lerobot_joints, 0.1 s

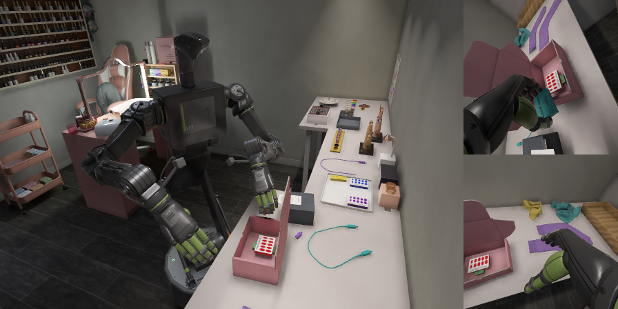R joints 74 45 -58 67 86 -66 23, 638 -262 243, -10 47 -88, 100 5 -9, 96, tips 15 -12 123, 21 106 124, 4 106 125, -13 107 122, -28 104 102. L joints 39 16 -44 108 18 -90 11, 504 53 126, 15 22 -97, -83 56 0, 58, tips 15 -11 124, 21 -83 126, 4 -84 125, -12 -78 121, -27 -79 109. Torso joints 452. Base. Camera 1171 -463 774, -77 44 -46, 52 85 -5
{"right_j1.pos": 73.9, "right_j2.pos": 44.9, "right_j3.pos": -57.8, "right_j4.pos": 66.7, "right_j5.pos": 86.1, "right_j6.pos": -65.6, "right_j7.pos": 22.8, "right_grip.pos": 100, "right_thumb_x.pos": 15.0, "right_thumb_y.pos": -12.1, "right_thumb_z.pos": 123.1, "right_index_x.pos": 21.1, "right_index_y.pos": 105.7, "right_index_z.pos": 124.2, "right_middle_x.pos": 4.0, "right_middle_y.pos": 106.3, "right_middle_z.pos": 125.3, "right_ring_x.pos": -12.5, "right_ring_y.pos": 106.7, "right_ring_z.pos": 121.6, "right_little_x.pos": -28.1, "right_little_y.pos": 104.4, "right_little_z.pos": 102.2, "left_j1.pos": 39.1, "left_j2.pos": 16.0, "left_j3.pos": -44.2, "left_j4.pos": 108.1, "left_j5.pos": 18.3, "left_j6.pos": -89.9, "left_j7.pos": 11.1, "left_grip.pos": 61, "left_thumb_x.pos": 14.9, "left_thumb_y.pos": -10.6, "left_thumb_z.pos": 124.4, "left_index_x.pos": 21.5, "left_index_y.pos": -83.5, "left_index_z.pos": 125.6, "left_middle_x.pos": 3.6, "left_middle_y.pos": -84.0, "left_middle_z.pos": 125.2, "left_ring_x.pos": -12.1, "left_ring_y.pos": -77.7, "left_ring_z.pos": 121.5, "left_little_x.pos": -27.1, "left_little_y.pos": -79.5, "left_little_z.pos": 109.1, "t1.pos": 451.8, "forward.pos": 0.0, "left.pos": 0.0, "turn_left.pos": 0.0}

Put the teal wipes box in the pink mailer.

{"right_j1.pos": 73.9, "right_j2.pos": 45.0, "right_j3.pos": -57.8, "right_j4.pos": 66.8, "right_j5.pos": 86.1, "right_j6.pos": -65.6, "right_j7.pos": 22.8, "right_grip.pos": 100, "right_thumb_x.pos": 14.9, "right_thumb_y.pos": -12.0, "right_thumb_z.pos": 123.1, "right_index_x.pos": 21.1, "right_index_y.pos": 105.6, "right_index_z.pos": 124.3, "right_middle_x.pos": 3.9, "right_middle_y.pos": 106.3, "right_middle_z.pos": 125.3, "right_ring_x.pos": -12.6, "right_ring_y.pos": 106.7, "right_ring_z.pos": 121.6, "right_little_x.pos": -28.2, "right_little_y.pos": 104.3, "right_little_z.pos": 102.2, "left_j1.pos": 43.9, "left_j2.pos": 11.9, "left_j3.pos": -45.3, "left_j4.pos": 95.6, "left_j5.pos": 23.2, "left_j6.pos": -80.4, "left_j7.pos": 2.6, "left_grip.pos": 45, "left_thumb_x.pos": 15.9, "left_thumb_y.pos": -21.8, "left_thumb_z.pos": 123.9, "left_index_x.pos": 21.3, "left_index_y.pos": -76.2, "left_index_z.pos": 125.3, "left_middle_x.pos": 3.7, "left_middle_y.pos": -80.1, "left_middle_z.pos": 124.5, "left_ring_x.pos": -12.1, "left_ring_y.pos": -78.2, "left_ring_z.pos": 121.4, "left_little_x.pos": -27.1, "left_little_y.pos": -79.4, "left_little_z.pos": 109.1, "t1.pos": 451.8, "forward.pos": 0.1, "left.pos": -0.1, "turn_left.pos": 0.0}
